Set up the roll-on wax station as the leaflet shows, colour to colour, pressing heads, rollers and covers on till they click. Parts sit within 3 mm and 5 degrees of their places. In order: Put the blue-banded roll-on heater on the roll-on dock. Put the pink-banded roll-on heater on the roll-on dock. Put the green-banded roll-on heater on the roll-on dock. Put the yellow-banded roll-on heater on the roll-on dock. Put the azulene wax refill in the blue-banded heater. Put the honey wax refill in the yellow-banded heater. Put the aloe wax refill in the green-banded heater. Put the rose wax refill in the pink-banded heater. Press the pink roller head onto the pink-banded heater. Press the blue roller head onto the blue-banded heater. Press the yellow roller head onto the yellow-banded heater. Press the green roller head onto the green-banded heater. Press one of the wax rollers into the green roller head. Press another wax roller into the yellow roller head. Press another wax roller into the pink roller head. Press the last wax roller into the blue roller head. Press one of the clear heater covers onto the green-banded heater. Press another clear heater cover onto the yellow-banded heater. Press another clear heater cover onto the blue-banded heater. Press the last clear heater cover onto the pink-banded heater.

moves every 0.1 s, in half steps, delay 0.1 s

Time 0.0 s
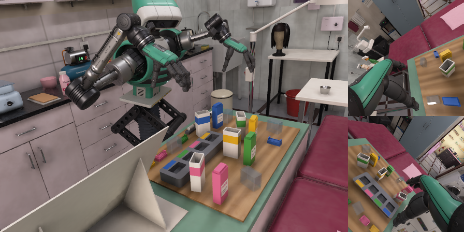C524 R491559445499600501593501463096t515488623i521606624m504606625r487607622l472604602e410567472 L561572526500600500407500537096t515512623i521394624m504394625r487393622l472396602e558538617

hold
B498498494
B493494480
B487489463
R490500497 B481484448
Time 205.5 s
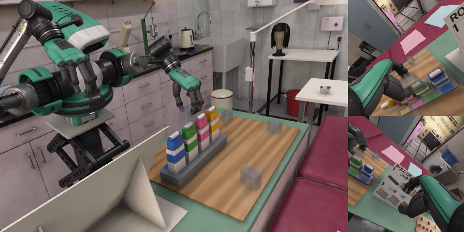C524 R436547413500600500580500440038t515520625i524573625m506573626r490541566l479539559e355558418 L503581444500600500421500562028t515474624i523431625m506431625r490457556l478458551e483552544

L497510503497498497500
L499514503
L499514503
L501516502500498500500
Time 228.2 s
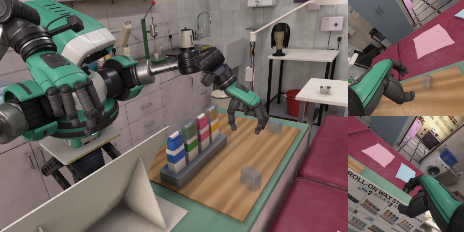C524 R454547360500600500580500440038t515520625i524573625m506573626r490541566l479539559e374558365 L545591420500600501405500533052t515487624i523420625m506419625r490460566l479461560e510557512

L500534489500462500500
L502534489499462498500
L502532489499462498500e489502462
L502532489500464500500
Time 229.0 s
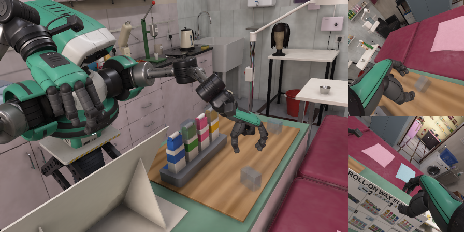C524 R454547360500600500580500440038t515520625i524573625m506573626r490541566l479539559e374558366 L546605415500600500402500478052t515487624i523420625m506419625r490460566l479461560e505561494

L502534489500462500500
L502534489500464500500
L501534491499470498500
L501534496499476498500
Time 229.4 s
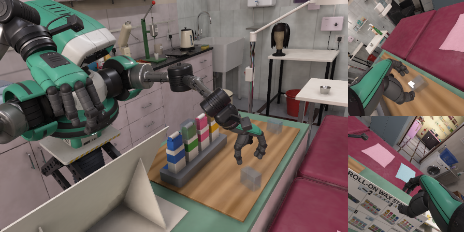C524 R454547360500600500580500440038t515520625i524573625m506573626r490541566l479539559e374558366 L546611413500600500410500456052t515487624i523420625m506419625r490460566l479461560e500564486

L499522498
L500508500500496500500
hold
hold
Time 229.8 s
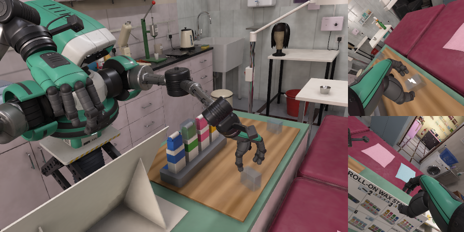C524 R454547360500600500580500440038t515520625i524573625m506573626r490541566l479539559e374558365 L546615413500600500414500449052t515487624i523420625m506419625r490460566l479461560e497567482

hold
hold
hold
L500500500
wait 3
L506508498
L509518497500498500500
L508526497
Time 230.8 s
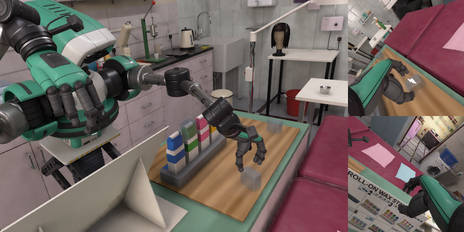C524 R454547360500600500580500440038t515520625i524573625m506573626r490541566l479539559e374558365 L547616412500600500414500449052t515487624i523420625m506419625r490460566l479461560e496568480

L502528499
L501530502
L501528502t500496500i500503500m500502500
L500518500t500494500i500505500m500505500
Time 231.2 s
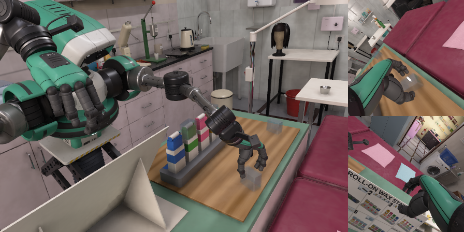C524 R454547360500600500580500440038t515520625i524573625m506573626r490541566l479539559e374558365 L548622412500600500414500449052t515487624i523420625m506419625r490460566l479461560e496571480

L498508501
Lt500500501i501500500m500501500
Lt500494500i500503500m500502500l500500499
Lt500499500i500501500l500499500
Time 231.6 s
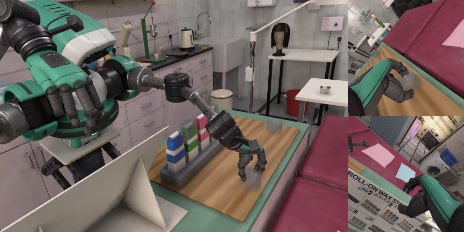C524 R454547360500600500580500440038t515520625i524573625m506573626r490541566l479539559e374558365 L547624412500600500414500449043t515482624i523424625m506424625r490460566l479461560e496571480

L500500500t500493500i500507500m500508500l501500500
Lt500491500i500511500m500511500l500500501
Lt500493499i500503500m500502500l500500499
Lt501484496i499507498m500505498r500500497l500500498
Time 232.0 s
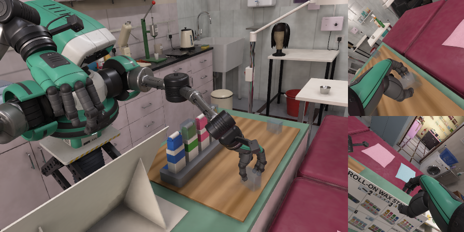C524 R454547360500600500580500440038t515520625i524573625m506573626r490541566l479539559e374558365 L547624412500600500414500449031t515477625i524431626m506431625r490460566l479461560e496571480

Lt502473490i498511496m500509495
Lt503473491i498514496m499513495r500500497l501499497
Lt503473491i498516496m499514495r500500497
Ll501499498
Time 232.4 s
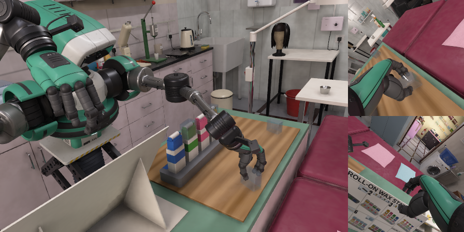C524 R454547360500600500580500440038t515520625i524573625m506573626r490541566l479539559e374558365 L547624412500600500414500449029t515473624i523430625m506430625r490460563l479460557e496572480

Lr500500497l500500498
Li499515496l500500498
Lr500499497l500500498
L498486501500502500500
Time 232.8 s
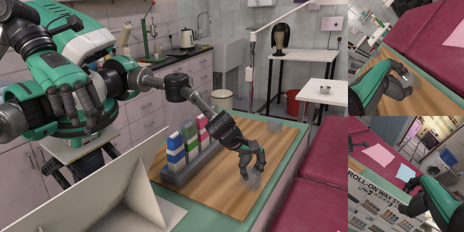C524 R454547360500600500580500440038t515520625i524573625m506573626r490541566l479539559e374558365 L547624412500600500414500449028t515474624i523430625m506430624r490460559l479460554e496572480

L496462499500504500500r500499498l500499498e505474509
L489440500500514500500
L476428498500526500500
L465426497500534500500r500499499l500499498
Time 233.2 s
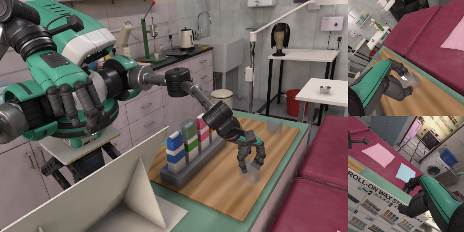C524 R454547360500600500580500440038t515520625i524573625m506573626r490541566l479539559e374558365 L545614412501600500409501457028t515474624i524430625m506430624r490459557l478459552e499565484

L457428498500536500500
L453432499500536500500
L448434503498536501500r499499499
L444440509498536501500e517468543
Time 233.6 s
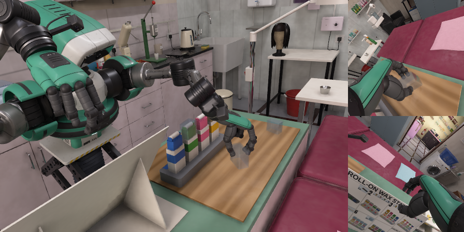C524 R454547360500600500580500440038t515520625i524573625m506573626r490541566l479539559e374558365 L537601412501600500402501479028t515474624i524430625m506430624r490458557l478458551e503560491

L440446515500536500500e515468548
L437452520501536502500
L435456525501536502500
L435460527501536502500
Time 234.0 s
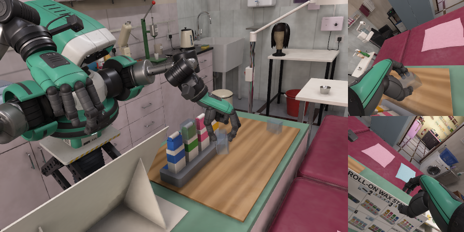C524 R454547360500600500580500440038t515520625i524573625m506573626r490541566l479539559e374558365 L524590415501600499400501505028t515474624i524430625m506430624r489457556l478458550e507554501

L433462528500536500500
L432462530498536501500
L432464530501536502500e506488540
L432466530501536502500e503484539
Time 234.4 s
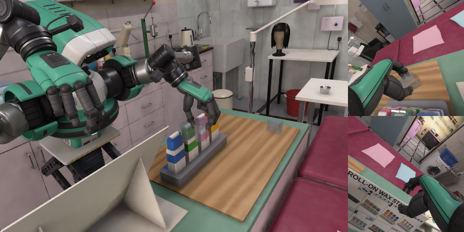C524 R454547360500600500580500440038t515520625i524573625m506573626r490541566l479539559e374558365 L510582422501600498405502531028t515474624i524430625m506430624r489457556l478458550e509552510

L430466531501536502500
L432474530501534502500
L437488526501532502500
L452510521501526502500
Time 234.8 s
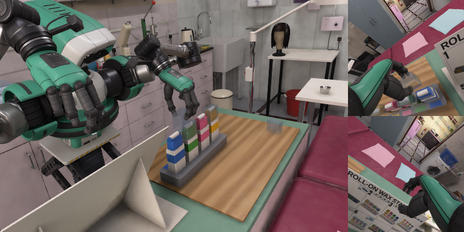C524 R454547360500600500580500440038t515520625i524573625m506573626r490541566l479539559e374558366 L494576429500600498417502556028t515474624i524430625m506430624r489457556l478458550e510550519

L474528511
L491530503501504502500
hold
L500504500
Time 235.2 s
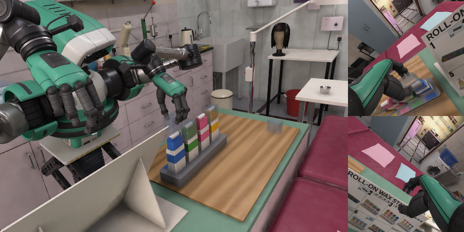C524 R454547360500600500580500440038t515520625i524573625m506573626r490541566l479539559e374558365 L491581430500600498421501562028t515474624i524430625m506430624r489457556l478458550e511553521

hold
hold
L499504496500496500500
L497510492500494500500
L498516494
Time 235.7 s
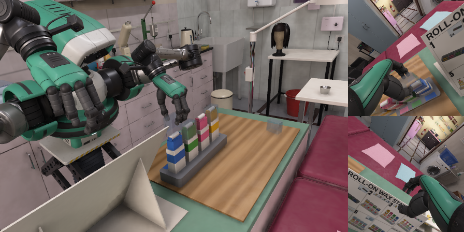C524 R454547360500600500580500440038t515520625i524573625m506573626r490541566l479539559e374558365 L491582430499600498421501561028t515474624i524430625m506430624r489457556l478458550e511553520

L499516498
L500516500
L500516500
L500514500
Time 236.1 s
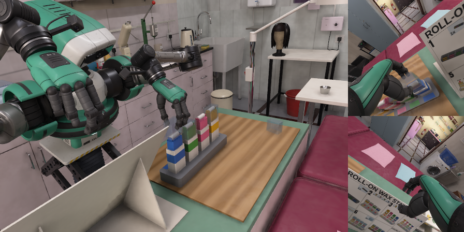C524 R454547360500600500580500440038t515520625i524573625m506573626r490541566l479539559e374558365 L491585429499600498420501559028t515474624i524430625m506430624r489457556l478458550e511554519

L500510500
L500510500
L500510500
L499506503
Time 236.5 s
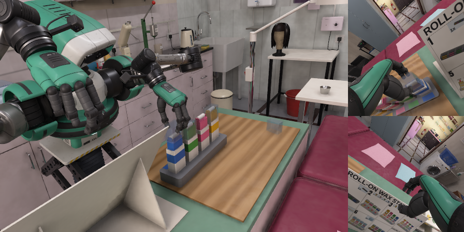C524 R454547360500600500580500440038t515520625i524573625m506573626r490541566l479539559e374558365 L491588429499600498420501559028t515474624i524430625m506430624r489457556l478458550e511556520

L498502501
Lt502473491
L500500500
L500502500
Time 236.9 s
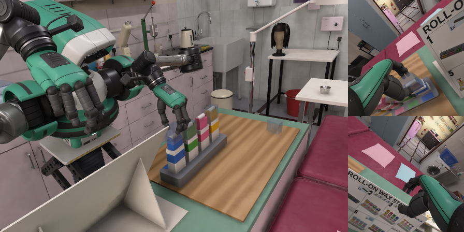C524 R454547360500600500580500440038t515520625i524573625m506573626r490541566l479539559e374558365 L491589429499600498420501559028t515474624i524430625m506430624r489457556l478458550e511556520

L500510500e501500502
L498520501e501504502
L501524502e501508504
L501524502e501508502
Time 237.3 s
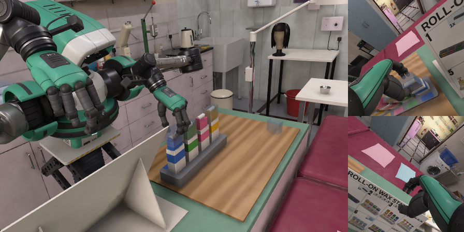C524 R454547360500600500580500440038t515520625i524573625m506573626r490541566l479539559e374558365 L491592429499600498420501560028t515474624i524431625m506430624r489457556l478458550e511557520

L501524502e501508502
L500524500
L500524500
L500532500
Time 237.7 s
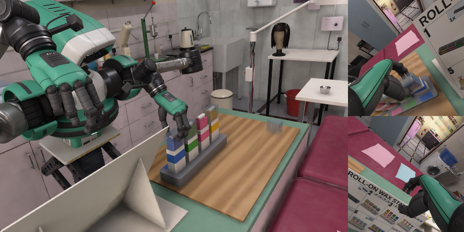C524 R454547360500600500580500440038t515520625i524573625m506573626r490541566l479539559e374557366 L491595429500600497420501559028t515474624i524431625m506431624r489457556l478458550e512558521

L502534499t503472490m500512496
L502536499
hold
hold
L502522499
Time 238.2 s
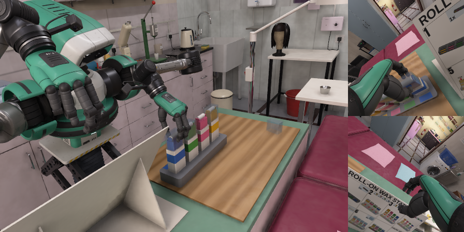C524 R453547360500600500580500440038t515520625i524573625m506573626r490541566l479539559e374558366 L491596429500600496419502559028t514474623i524431625m506431624r489457556l478458550e512559521

L502510499
L500496500
L500484500
L500482500
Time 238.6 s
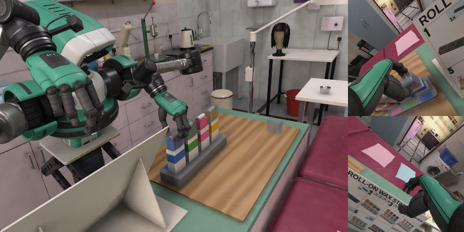C524 R454547360500600500580500440038t515520625i524573625m506573626r490541566l479539559e374558365 L491595429499600498420501559028t515474624i524431625m506430624r489457556l478458550e512559520

hold
hold
hold
hold
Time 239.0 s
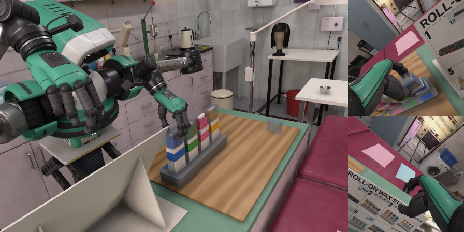C524 R454547360500600500580500440038t515520625i524573625m506573626r490541566l479539559e374558366 L491593429499600498420501559028t515474624i524431625m506430624r489457556l478458550e512558520

L500504500
L500510500500498500500t502479494i499511497m499510497
L498510501t501493498i500504499m500504499
L498504501t500501500i500499500m500499500
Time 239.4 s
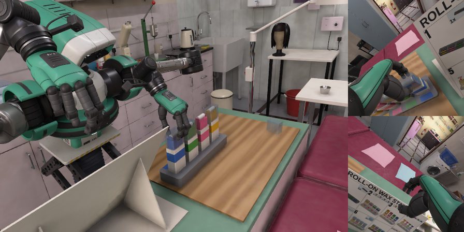C524 R454547360500600500580500440038t515520625i524573625m506573626r490541566l479539559e374558366 L491594429499600498419501559029t515474624i524431625m506430625r489457556l478458550e512558520

L500500500t500501500
Lt500501500i500498500m500498500
Lt500501500i500497500m500498500
Lt500506500i500494500m500494500r500501501l500501501
